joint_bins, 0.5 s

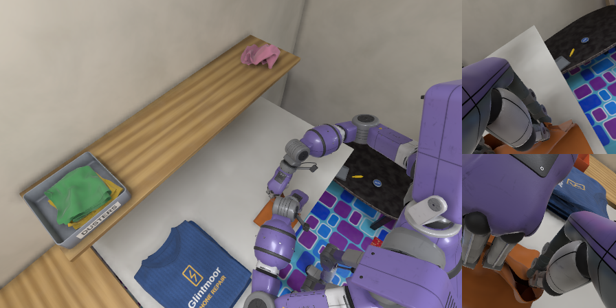R joints 86 35 -78 103 85 -59 -26, 425 8 893, -6 -1 -100, 4 100 -1, 0, tips 14 43 124, 21 50 126, 4 47 124, -13 47 122. L joints 68 42 -65 124 73 -64 -19, 335 7 894, -5 -5 -100, -3 100 -4, 0, tips 12 -35 124, 21 -48 125, 4 -49 126, -13 -47 122. Torso joints 451. Base. Camera 305 451 1826, 36 -42 -83, -76 -65 0

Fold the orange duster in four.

131 95 113 107 108 129 148 0 128 128 129 128 128 128 128 128 128 128 128 128 107 162 135 125 154 153 82 0 128 128 128 128 128 128 128 128 128 128 128 128 128 128 128 128
